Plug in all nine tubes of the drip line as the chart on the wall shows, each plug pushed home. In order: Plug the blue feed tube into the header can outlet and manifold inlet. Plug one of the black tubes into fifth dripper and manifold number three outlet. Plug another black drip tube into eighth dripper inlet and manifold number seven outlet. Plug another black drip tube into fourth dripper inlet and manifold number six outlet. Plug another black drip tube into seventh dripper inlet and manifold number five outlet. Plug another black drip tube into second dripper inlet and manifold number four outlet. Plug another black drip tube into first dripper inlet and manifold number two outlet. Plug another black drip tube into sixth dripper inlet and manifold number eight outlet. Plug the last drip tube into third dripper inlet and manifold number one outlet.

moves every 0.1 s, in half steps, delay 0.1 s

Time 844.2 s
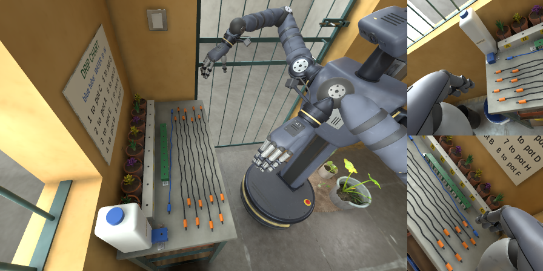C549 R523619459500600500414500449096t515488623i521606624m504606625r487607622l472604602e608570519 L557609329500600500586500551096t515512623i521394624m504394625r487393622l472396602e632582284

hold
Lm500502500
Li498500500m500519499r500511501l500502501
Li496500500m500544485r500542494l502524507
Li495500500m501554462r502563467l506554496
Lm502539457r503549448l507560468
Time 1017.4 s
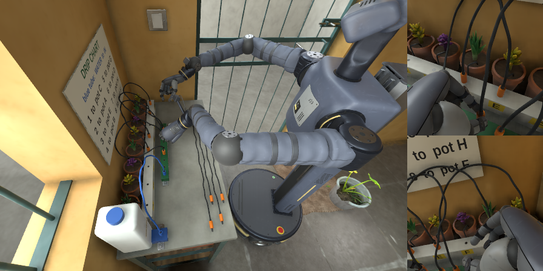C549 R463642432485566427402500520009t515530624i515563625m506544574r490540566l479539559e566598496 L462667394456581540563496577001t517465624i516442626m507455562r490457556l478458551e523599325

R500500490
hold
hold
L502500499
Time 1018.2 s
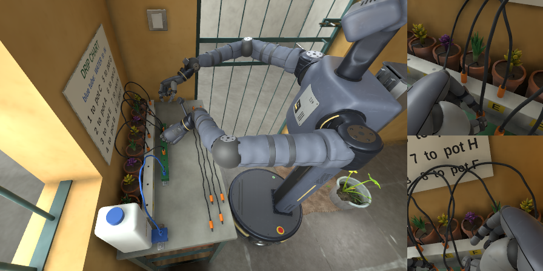C549 R463642429488565425401500516009t515530624i515563625m506544574r490540566l479539559e565600495 L462669394451578538563501578001t517465624i516442626m507455562r490457556l478458550e524603325

L502510503e503524505
L499508498e504522495
L498506494e503518493
L499508496t500485495e503516493
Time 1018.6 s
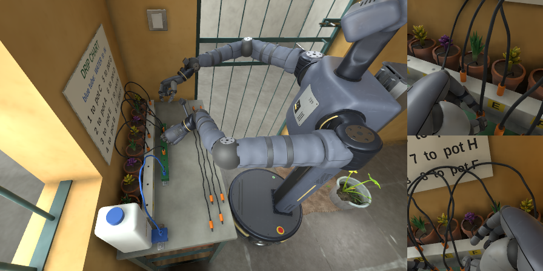C549 R463642430488565425401500516009t515530624i515563625m506544574r490540566l479539559e565600495 L462671395448578535562506578001t517465624i516442626m507455562r490457556l478458550e524607327

L499506498e504518495
L500508500e505520497
hold
Lt500483495i503518494
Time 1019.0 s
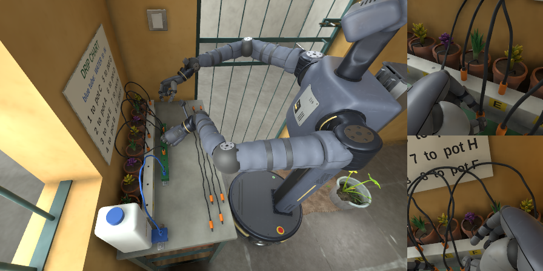C549 R463642430488565425401500516009t515530624i515563625m506544574r490540566l479539559e565600495 L462672394448578535562506578001t516465624i516442626m507455562r490457556l478458551e525611325

Lt501480493i504521492
Lt500484494i503518493
Lt501481493i503521492
Lt501478491i502524489
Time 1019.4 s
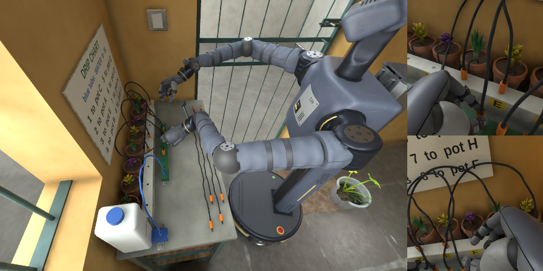C549 R463642429488565425401500516009t515530624i515563625m506544574r490540566l479539559e565600495 L462672394448578536562506578001t516464624i517442626m507455562r490457556l478458550e525611325

Lt502475490i502527488
Lt502473488i500529485
Lt504470486i504532484
hold
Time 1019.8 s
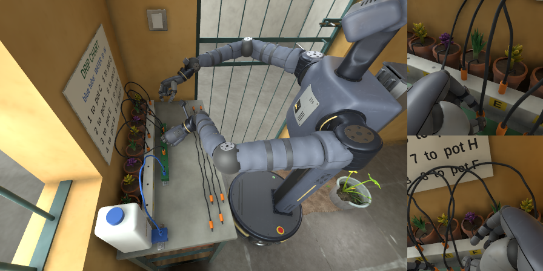C549 R463642429488565425401500516009t515530624i515563625m506544574r490540566l479539559e565600495 L462672394448578536562506578000t515464624i517442626m507455562r490457556l478458551e525611325

Lt505468484i506534482
L500508500t505466483i507536480
L500514500t505466482i507537479e504520499
L503518500e506526498
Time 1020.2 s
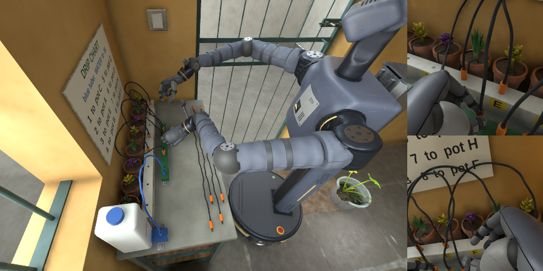C549 R463641429488565425401500516009t515530624i515563625m506544574r490540566l479539559e565600495 L462672394448577536562506578000t516463624i516442626m507455562r490457556l478458551e525611325

L503520500e506524501
hold
hold
Lt503468484i507536481
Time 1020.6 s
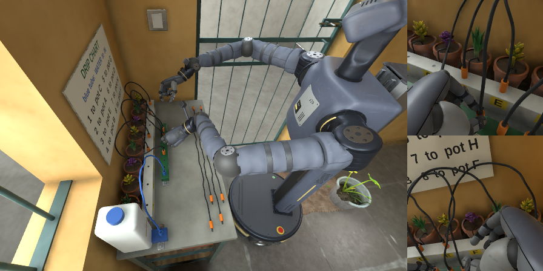C549 R463641429488565425401499516009t515530624i515563625m506544574r490540566l479539559e565600495 L462673394447577536562507578000t516463624i516442626m507455562r490457556l478458550e526615325

L500510500t501484494i503519493
L500504500t500501500i500499500e504512495
L500502500t500502500i500499500e505518494
Lt500502500i499498500e505516497
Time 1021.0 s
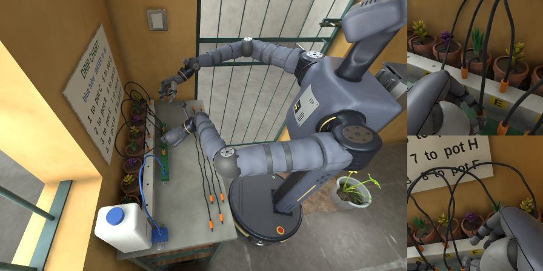C549 R463642429488565425401500516009t515530624i515563625m506544574r490540566l479539559e565601495 L462673394448578536562506578002t516464624i516440627m507455562r490457556l478458551e526616324

L500498500t500503500i500497500
L500494500t499505500i499496499m500501503r500502502l500501502e504510495
L498486501506500498500t499504500i499498499m500501504r500501504l500501503e505512489
L496482501511500495500t499501500m500501508r501503505l501502506e505508482
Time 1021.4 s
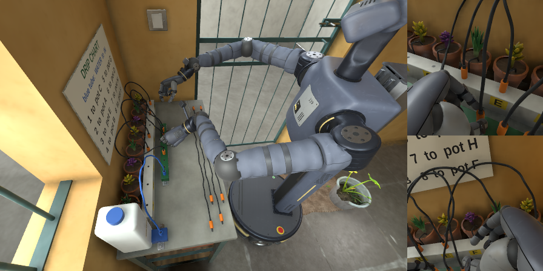C549 R463642430488565425401500516009t515530624i515563625m506544574r490540566l479539559e565601495 L462673394448578536563505578008t516469624i515436626m507456564r490458557l478459552e527618323

L494486499509500496500i500501499r500501506l501501504
Lm500500503r500500504l500500502
Li500501500m499500502r500499503l500500502
L501498502m499500502r500500502
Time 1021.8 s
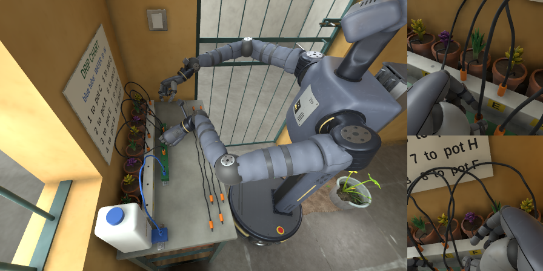C549 R463642429488565425401500516009t515530624i515563625m506544574r490540566l479539559e565600495 L462671394450577540562500578007t515469624i515437625m507456571r490459564l478460557e528619321

Lt500498500i500503500m500500504r500501503l501501503
Lt500497501i501506500m500500503
L502498499r500500501
Lt500496500i501505500
Lt500494500i501506500
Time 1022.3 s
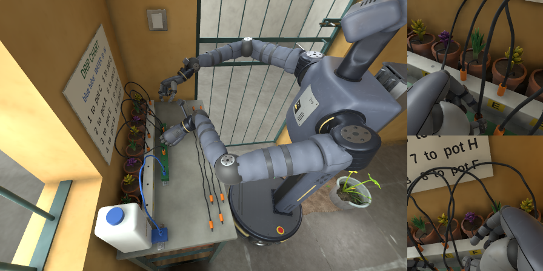C549 R463642429488565425401500516009t515530624i515563625m506544574r490540566l479539559e565600495 L462670394450577540563500578003t515467625i516441626m506457574r490460566l479461559e528619321

Lt500494500
Lt500495500i500503500
L501504502t501488496i502514495m500500499r500500499l500500499
L500508503t502476490i504526489m500500497r500500497l500500498
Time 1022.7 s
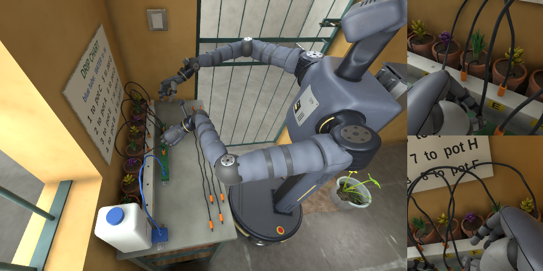C549 R463642429488565425401500516009t515530624i515563625m506544574r490540566l479539559e565600495 L462670394450577540562500578000t515463625i516444627m506457574r490460566l479461560e527619321

L501516502t503467484i506534482l501500497
R500500500 L502524499i506533483m500500497r500500497
L502532496m500500497r500500497l501499497
L502540496m500500497r500500497
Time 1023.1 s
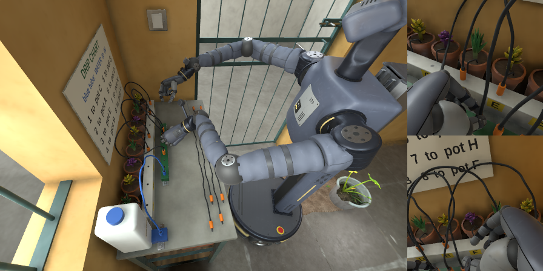C549 R463641429488565425401499516009t515530624i515563625m506544574r490540566l479539559e565600495 L462671395449576540563500578000t516462625i517446626m506457571r490460563l479461557e528620321

L502548496m500500497r500500497l500500498
L502552496m500500497r500500497l500500498
L500552497
L500542500m500500497r500499498l500499498
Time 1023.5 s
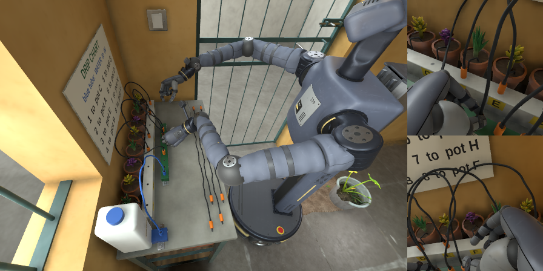C549 R464641429488565425401499516009t515530624i515563625m506544574r490540566l479539559e565600495 L462672395448575541563501578000t516462625i517447626m506457568r490460560l479461554e528622321

L501524502
L500508503e497492502
L498498504m500499498r499499499l500499499
L500492503
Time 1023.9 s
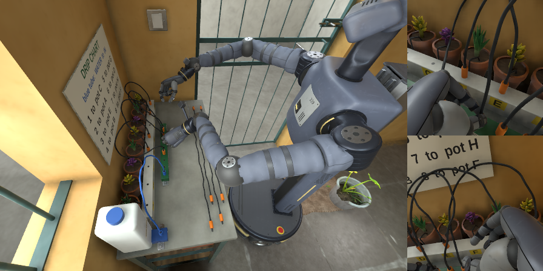C549 R463641429488565425401500516009t515530624i515563625m506544574r490540566l479539559e565601495 L462672394449576540562500578000t517461625i517446626m506456564r490459558l479460552e528621321

L500492503
Lt502472487i506530485r500499499
Lt501480492i504522491m500499499l500499499
Lt501478491i504524490r500499499
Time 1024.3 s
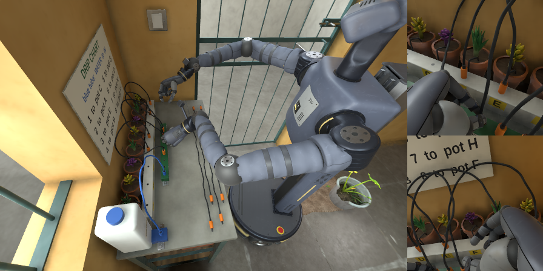C549 R463642429488565425401500516009t515530624i515563625m506544574r490540566l479539559e565600495 L462672394450577540562500578000t516461625i516446626m506455563r490459557l478459551e528620321

Lt502475490i505527488r500499499
Lt502472488i505530486
Lt503469485i506533483m500500501
Lt503468484i507534482
